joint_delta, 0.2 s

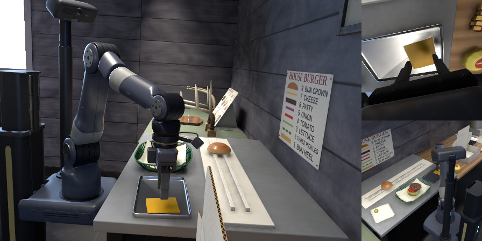R joints 43 27 77 0 76 -55, 393 -315 52, 0 -1 -100, 20 -98 1, 57. Torso joints 349. Base. Camera 444 -1068 391, -2 98 -19, 100 3 6

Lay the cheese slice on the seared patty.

R499511518500471501500 B500500500
